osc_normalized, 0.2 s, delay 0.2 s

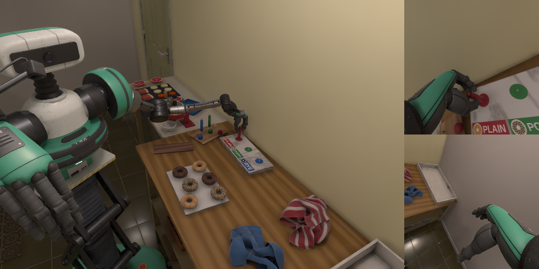R 447 -262 537, 0 0 -100, 100 0 0, 96, tips 15 -12 123, 21 106 124, 4 106 125, -13 107 122, -28 104 102. L 339 754 92, 0 2 -100, -36 -93 -1, 19, tips 16 -29 124, 24 -63 125, 6 -63 125, -10 -40 58, -22 -42 53. Base. Camera 785 -367 841, -44 71 -55, 85 53 0

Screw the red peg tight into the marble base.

[0.000, 0.000, 0.000, 0.000, 0.000, 0.000, -1.00, 0.000, 0.000, 0.000, 0.000, 0.000, 0.000, 0.000, 0.000, 0.000, 0.000, 0.000, 0.000, 0.000, 0.000, 0.000, -0.007, -0.001, -0.004, 0.004, -0.009, 0.551, 0.60, 0.000, 0.000, 0.000, 0.000, 0.000, 0.000, 0.006, 0.001, 0.000, 0.001, -0.005, 0.017, 0.003, 0.001, 0.014, 0.000, 0.000, 0.000]
